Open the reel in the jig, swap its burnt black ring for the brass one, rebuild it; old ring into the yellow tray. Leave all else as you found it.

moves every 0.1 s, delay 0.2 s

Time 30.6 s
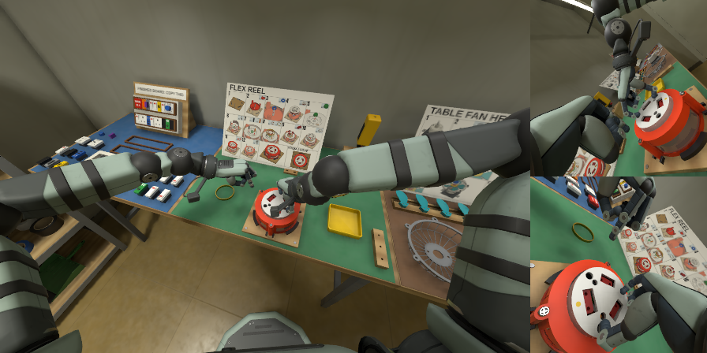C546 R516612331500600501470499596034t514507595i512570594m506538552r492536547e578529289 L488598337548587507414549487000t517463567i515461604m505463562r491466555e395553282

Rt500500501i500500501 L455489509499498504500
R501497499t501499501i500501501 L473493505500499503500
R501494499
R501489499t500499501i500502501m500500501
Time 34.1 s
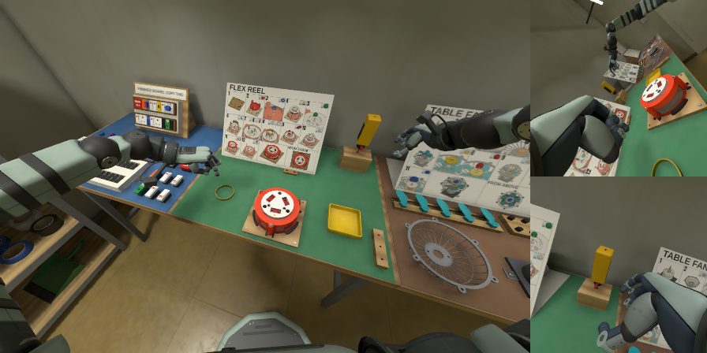C546 R597581356458586528556499583039t513504596i512575598m506537563r492534556e619551258 L465592343541591508411542482000t517463567i515460604m505463562r491466555e389551274

Rt500489503i504508503m499548531r498546541
Ri503504500m500537514r499553524
Rm500522502r500533506
Rm500511499r500515499
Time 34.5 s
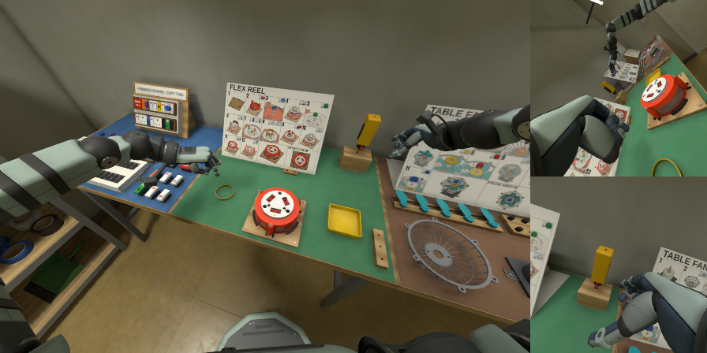C546 R597581356458586528556499583077t514491603i517588604m503573605r490564602e619551258 L465592343541591508411542482000t517463567i515460604m505463562r491466555e389551274

Rr500507499
hold
Rm500501500r500502499
hold
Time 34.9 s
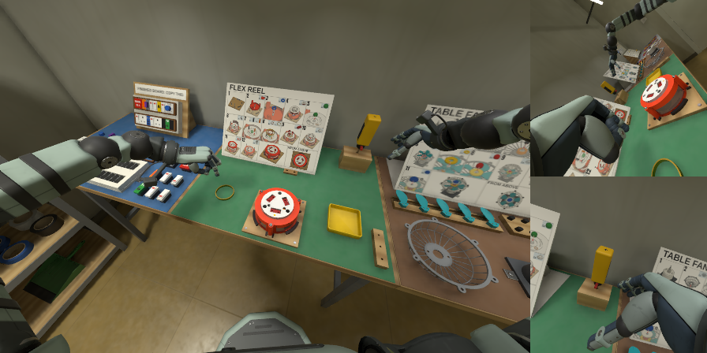C546 R597581356458586528556499583081t513490603i518585605m503589605r490589603e619551258 L465592343541591508411542482000t517463567i515460604m505463562r491466555e389551274

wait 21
R504507511502502502500t500506501i500501500m500498500r500498500
R508515524504503505500t500509501i500497500m500494500r500494500
R511518530504503506500m500491500
R512518531504503506500t499505500i500497499m500494500r500495500
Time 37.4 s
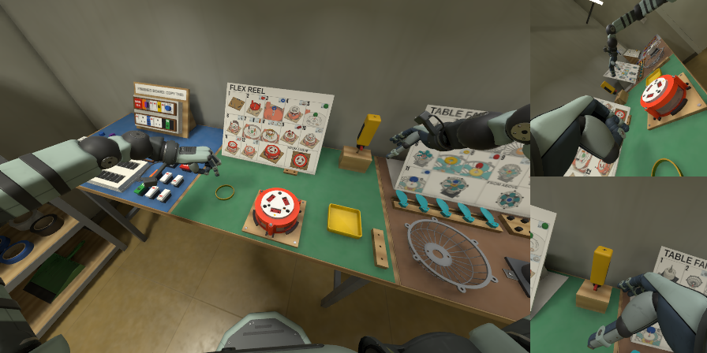C546 R598583360457585531557499582081t513493604i518585605m503588605r490588602e619551259 L465592343541591508411542482000t517463567i515460604m505463562r491466555e389551274

R511517530504504506500i500496499m500495500r500494500
R510516527504504505500t500506500i500498500m500498500
R507511521504502504500t500501500i500498500m500498500
R505507513503501503500t500499500
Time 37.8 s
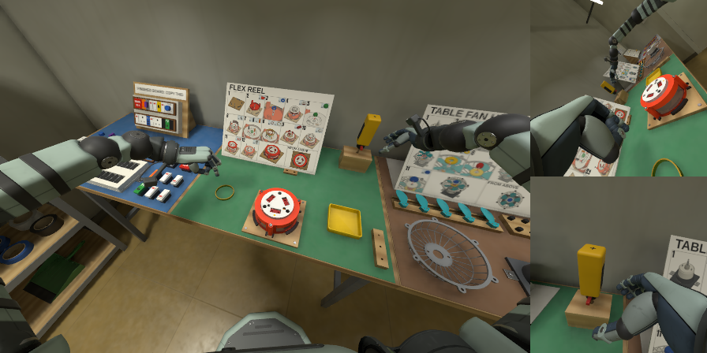C546 R603591373452579537561500579068t512500604i518580605m503580605r490581602e617552265 L465592343541591508411542482000t517463567i515460604m505463562r491466555e389551273

R502503506i500499500
R501501502501501500500t500499500
hold
hold
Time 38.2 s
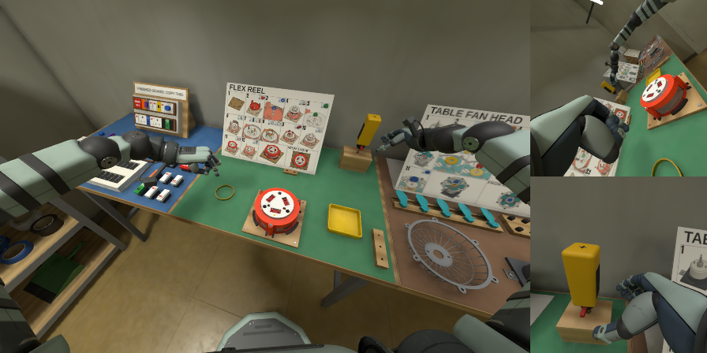C546 R605594379450576541562500578066t513500604i518579605m503579605r490579602e616554269 L465592343541591508411542482000t517463567i515460604m505463562r491466555e389551273

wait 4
R500499498
hold
hold
hold
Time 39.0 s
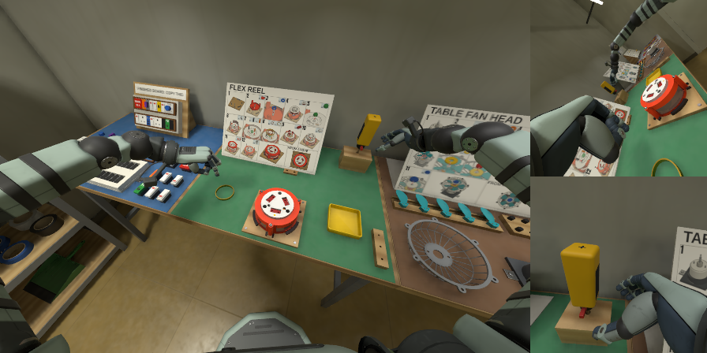C546 R605594379450576541563499578066t513500604i518579605m503579605r490579602e616554269 L465592343541591508411542482000t517463567i515460604m505463562r491466555e389551273

R493506504501500502500
R488512509502500503500
R486515511502500504500
R486514511502500504500
R489512511502500503500
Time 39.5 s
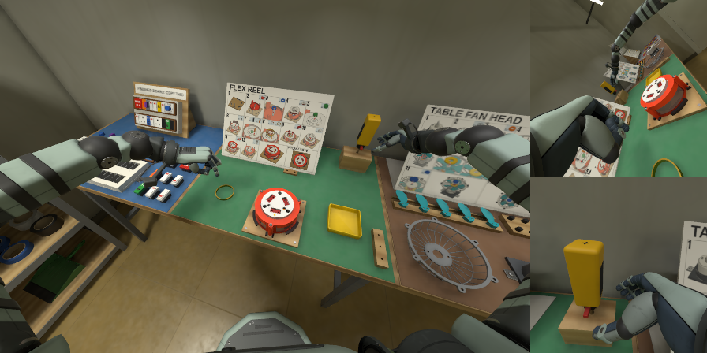C546 R603597381448575542563500578066t513500604i518579605m503579605r490579602e615555271 L465592343541591508411542482000t517463567i515460604m505463562r491466555e389551274

R492509511502500502500
R496505509
R500501507
R502499506
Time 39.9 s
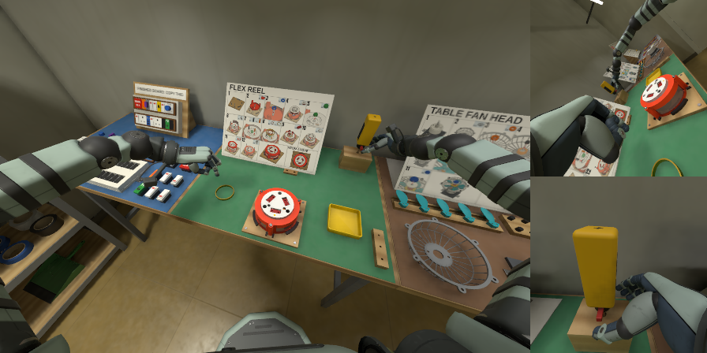C546 R599602386445571544563501578066t513500604i518579605m503579605r490579602e613557275 L465592343541591508411542482000t517463567i515460604m505463562r491466555e389551273

R501499506
R502499507
R502499507
Rt500504501
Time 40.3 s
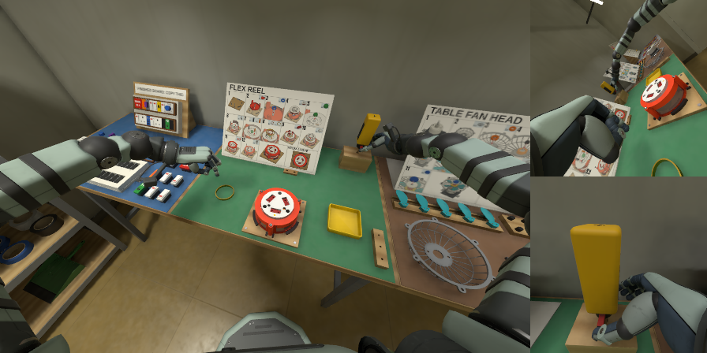C546 R599603390445571544563500578068t512498604i518579605m503579605r490579602e611557279 L465592343541591508411542482000t517463567i515460604m505463562r491466555e389551273

R500499499
R498498492
R497495486500499499500
R502487486497494495500
